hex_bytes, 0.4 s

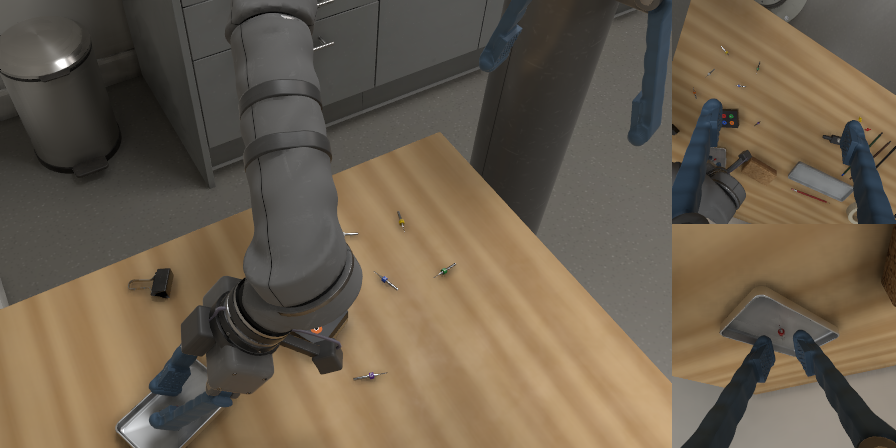R -170 687 320, -58 81 -9, 17 1 -99, 21. L 193 394 463, 0 100 0, 77 0 -64, 124. Camera 716, 0 78 63, 100 0 0

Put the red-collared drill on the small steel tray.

6EA7FB511800800800809800800800800800800000
